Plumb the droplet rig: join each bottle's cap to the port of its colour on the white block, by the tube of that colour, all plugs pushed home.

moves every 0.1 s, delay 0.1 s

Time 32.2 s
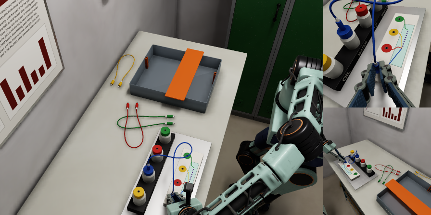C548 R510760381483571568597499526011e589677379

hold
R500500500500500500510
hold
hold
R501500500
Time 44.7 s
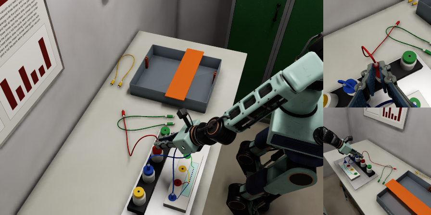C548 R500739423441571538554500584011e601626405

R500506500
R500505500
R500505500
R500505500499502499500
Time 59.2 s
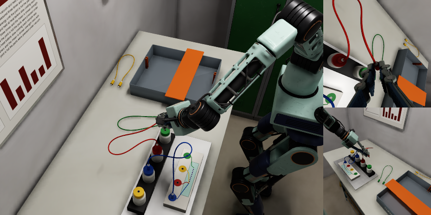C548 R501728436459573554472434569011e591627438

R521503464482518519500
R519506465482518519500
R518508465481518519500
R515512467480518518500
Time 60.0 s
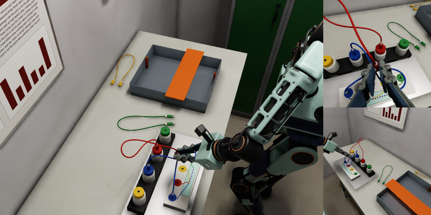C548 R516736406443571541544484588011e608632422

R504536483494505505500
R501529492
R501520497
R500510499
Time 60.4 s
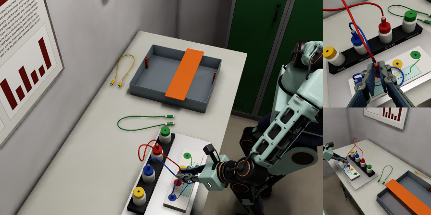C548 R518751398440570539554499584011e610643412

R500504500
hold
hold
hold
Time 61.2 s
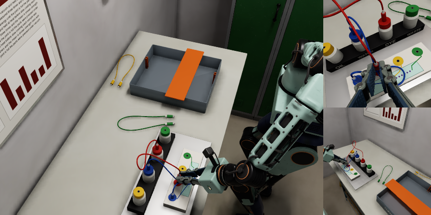C548 R518753398440570539554500584011e609644411

R498504499
R497508498
R498508499
R499506499
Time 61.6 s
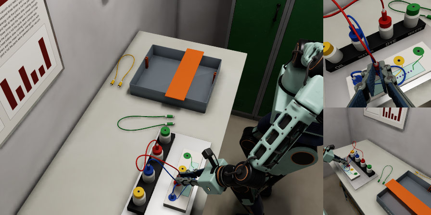C548 R517755397440570539554499584011e609646411

R500505500
R500506500
R500505500500502499500
R500506499500504499500
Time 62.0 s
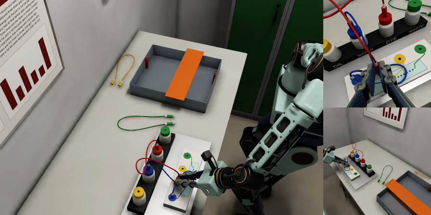C548 R517757397440570539554500584011e608647410

R500508499499505498500
R501511500499506498500
R501513500499506498500
R501515499499506497500
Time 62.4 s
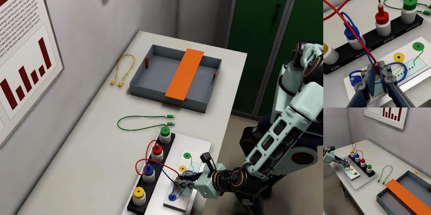C548 R517758397444571543560499580011e606650409

R501517500498506497500
R501518500498506496500
R501519500498506496500
R501520500499506496500
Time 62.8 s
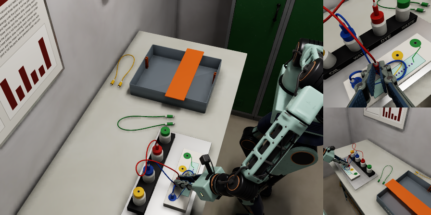C548 R517759397448571548567500574011e603654408

R501519500499506497500
R502518499498506497500
R502512499499504498500
R501506499500502499500
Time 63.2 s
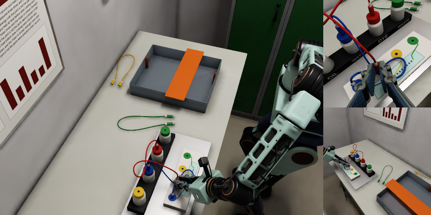C548 R516759397452570553574500568011e600658407

R501503498
R501500498500500500500
hold
R501499499
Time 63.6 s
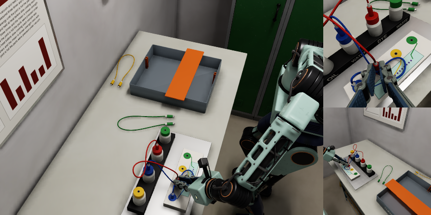C548 R516759396453570554575499566011e601658407

hold
hold
R500500499
R500501499500500500512
hold
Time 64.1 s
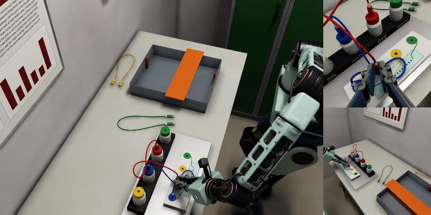C548 R516759396453570554575499566011e601658407

hold
hold
hold
hold
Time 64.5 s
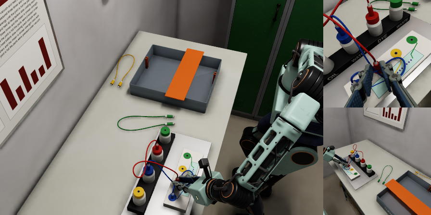C548 R516759396453570554575499566022e601658407

R499499502
R499497502499501500476
hold
R499499501
hold
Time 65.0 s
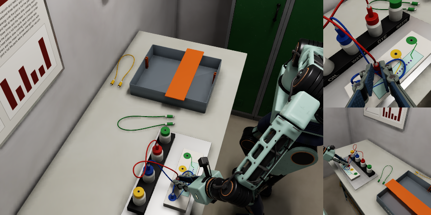C548 R516759396453570553575500566012e601657407

hold
hold
hold
hold
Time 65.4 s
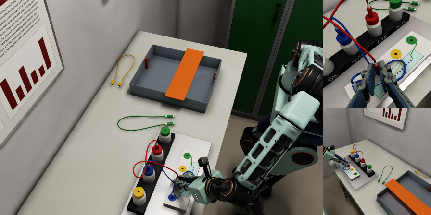C548 R516759397453570553575500566011e601657407

R500501501
R500502501
R500505502500498500500
R501508502500495499500
R502511503499491498500
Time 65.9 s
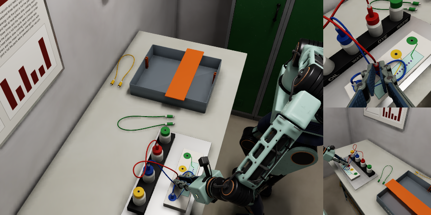C548 R516759397452570552574501568011e601657407

R502513503499489497500
R502515503500491497500
R502516503500493496500
R502517503500493496500
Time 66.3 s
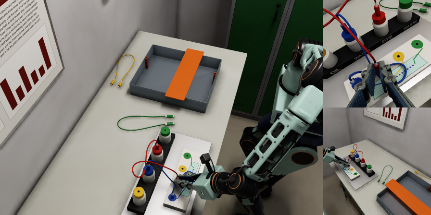C548 R516759397444570545564501577011e605652408

R502518503500494496500
R502519503500494496500
R502518503500494496500
R501513502500496497500
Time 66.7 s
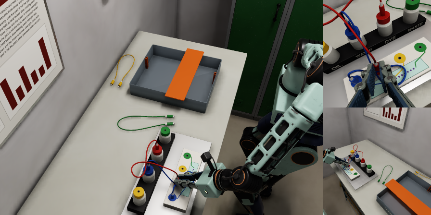C548 R516759398440569540556501583011e607650408

R501507501500499498500
R500503500500500499500
R500500500
hold
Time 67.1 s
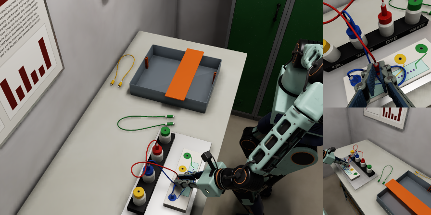C548 R517759398439569539554501584011e609649409

hold
hold
R500500499500500500500
R500500499500500500512
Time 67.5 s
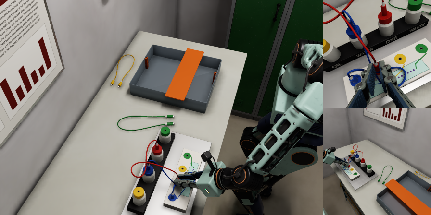C548 R517759398439570538554501584011e609649409

hold
hold
hold
hold
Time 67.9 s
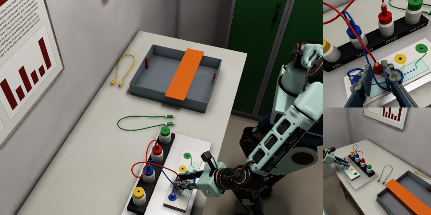C548 R517759397439570539554501584023e609649409

hold
hold
R500501500501500500476
hold
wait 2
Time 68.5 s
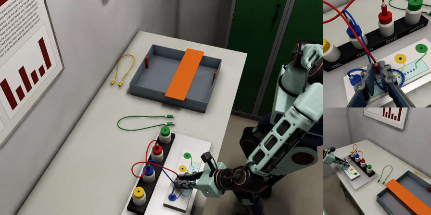C548 R517759397439569539554500584012e609649409

hold
hold
hold
hold
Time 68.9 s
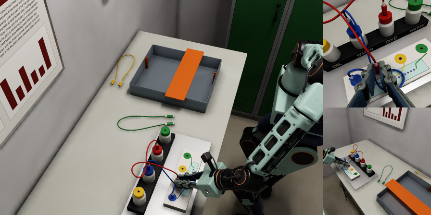C548 R517759397439569539554500584011e609649409

R501502501
R501503501499500499500
R501507501499502498500
R501510501500505497500
R501513500500508497500
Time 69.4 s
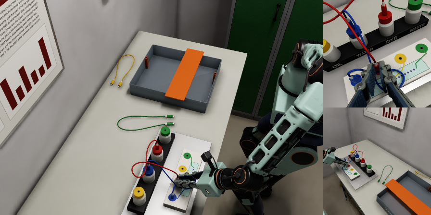C548 R517759397440570539555501584011e608649409

R501515501499510497500
R502516501498510497500
R502517501498508496500
R502518501499507496500
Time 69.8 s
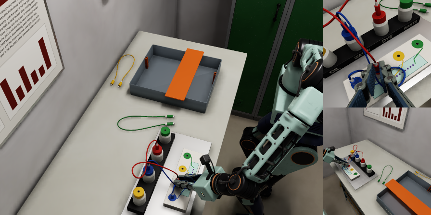C548 R516759397446570547565500576011e605653408

R502519501499507496500
R502520502498507496500
R501519502498506496500
R500513502499504497500
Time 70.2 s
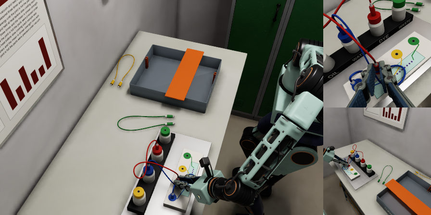C548 R516759396450570552572500569011e602657407

R500506501500502499500
R499502501500501500500
R499500501
R499499501
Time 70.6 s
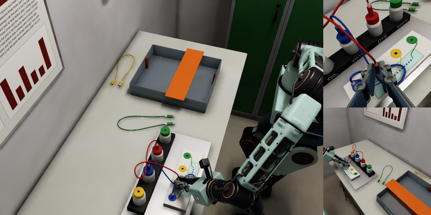C548 R516759396452569554575500567011e602659406

hold
R499499501
hold
R499499501500500501512
hold
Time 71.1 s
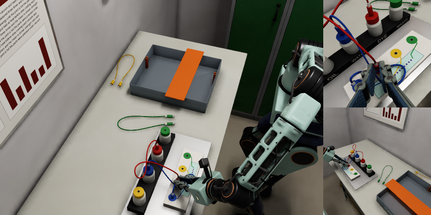C548 R516759396452570554575500567011e601658407

hold
hold
hold
hold
hold
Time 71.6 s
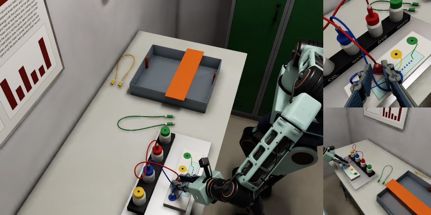C548 R516759397452569554575501567023e602658407

R500499500
R501497500501500499476
R501497500
R500499500500500500500
hold
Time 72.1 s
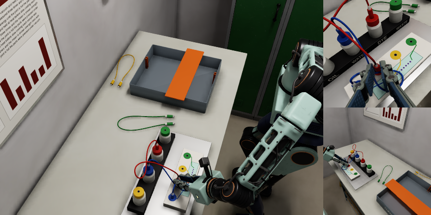C548 R516758397452569554575499567012e602658407

hold
hold
hold
hold
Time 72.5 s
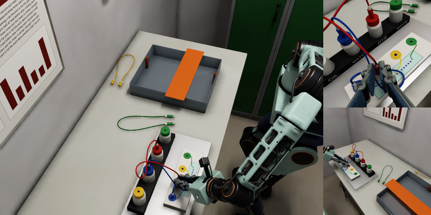C548 R516758397452569554575499567011e602657407

R500502500
R500504501499499500500
R500506501499497499500
R501509501499495498500
R501512502499493498500
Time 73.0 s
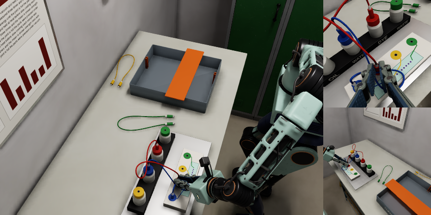C548 R516758397451569553573500568011e602657407

R502514502499493498500
R501514502499493497500
R501513502499493497500
R501510501500495498500
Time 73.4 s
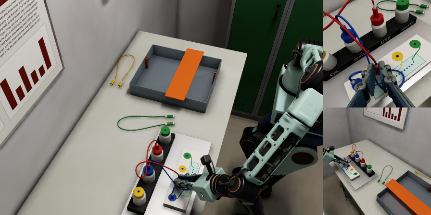C548 R516758397446569548566500575011e605654407

R500505501
R500502500500500499500
R500499500
hold
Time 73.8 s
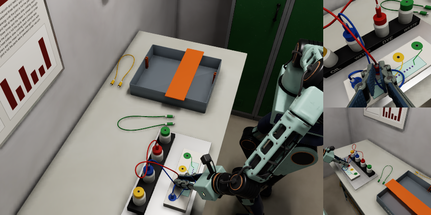C548 R517758397444569546563499578011e606652408

hold
hold
R500499500500500501500
R500498500
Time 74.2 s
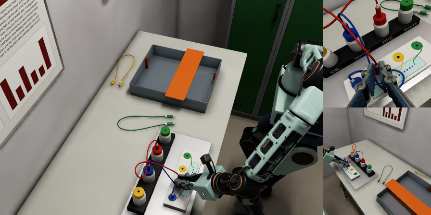C548 R517758397444569546563500577011e606652408

hold
hold
R500498500500500500511
hold
hold
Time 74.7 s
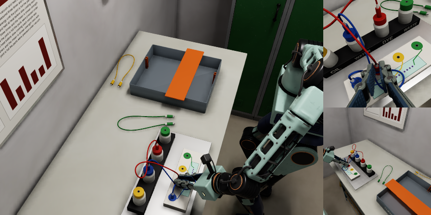C548 R516758397444569546563500577015e606652408

hold
R503496498
R508487494
R513475489498500498500
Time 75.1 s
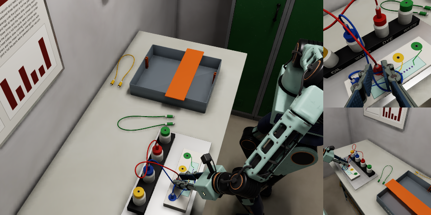C548 R517757397444569546563500577022e607651408

R516464486496500495500
R515458488492500490500
R512455491487500483500
R507457495485501480500
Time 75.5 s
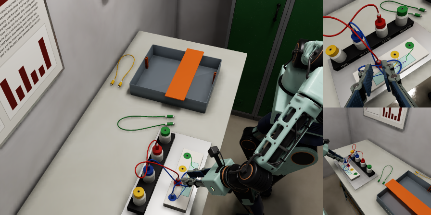C548 R523742391449576541563500578022e608639415

R504464497486501482500
R502473497490500487506
R501480498495500492500
R501487499498500496500
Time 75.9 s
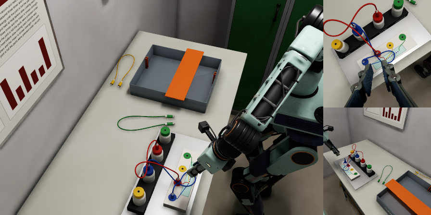C548 R526727390470593524563500578022e602627431

R500495499
hold
hold
hold
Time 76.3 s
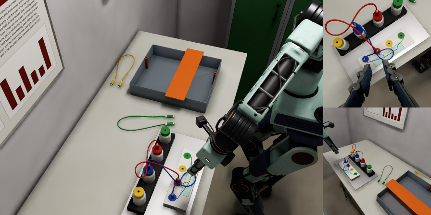C548 R526723389474594522563500578028e601626433

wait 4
R500501500
hold
hold
hold
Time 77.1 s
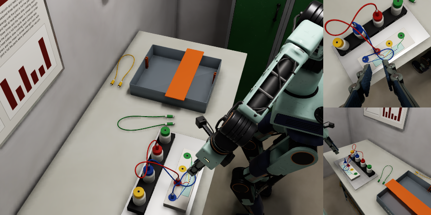C548 R526723389474594522563500578028e601626433

R497498512500499498500
R495497525500497494500
R491497537499494487500
R490500543498491481500
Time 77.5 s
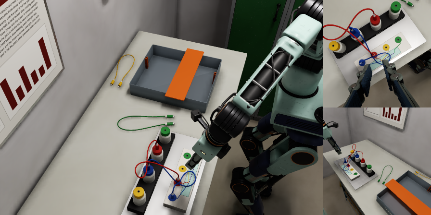C548 R525723396479596521560496580028e599624436

R487504550496489478500
R486507555496489478500
R486511558495489479500
R487514557494489480500
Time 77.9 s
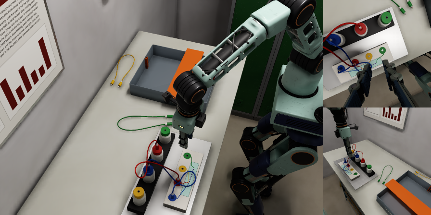C548 R519725419507599514543484589028e587624449

R487517558494490482500
R487519557494491483500
R487522557493491483500
R488525556492492484500
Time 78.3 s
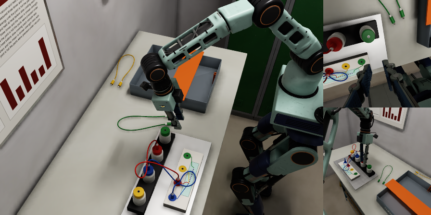C548 R514732444533594506525485596028e571631461

R488529555492492485500
R488532554492492485500
R489536551492493486500
R490539548493494489500
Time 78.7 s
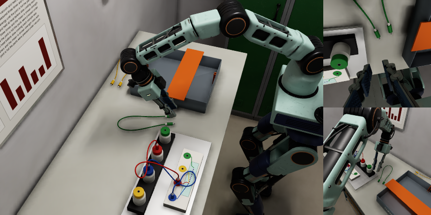C548 R509745468553585499511494599028e554649474

R493538537495496493500
R495535525498498497500
R497528514500499499500
R499520506
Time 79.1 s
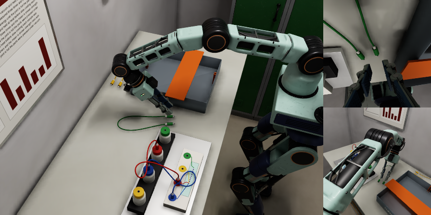C548 R506761483562579496506500600028e545672484

R500510502
R500503501
hold
hold
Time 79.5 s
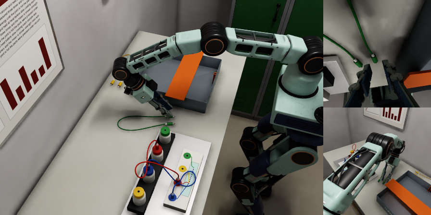C548 R506765484562579497505500600028e544676485

R499500499
R499502499
R499505499
R499506499500499500500
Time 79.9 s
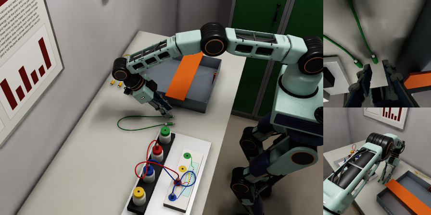C548 R506766484562579497505500600028e544676484

R499506499
R499506499
R500505500
R500505500
